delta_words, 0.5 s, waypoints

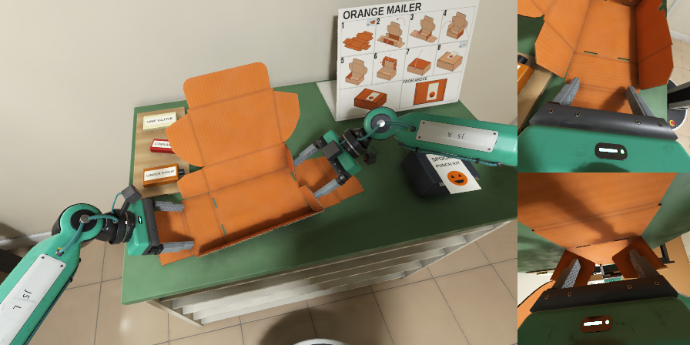R 115 568 368, -72 64 -27, 35 1 -94, 96. L -183 595 253, 72 64 28, 36 0 -93, 90. Base. Camera 612, -1 83 56, 100 1 0

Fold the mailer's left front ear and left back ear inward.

R right 51 away 17 close 12 L down 6 near 1 tipleft 1 B500500500
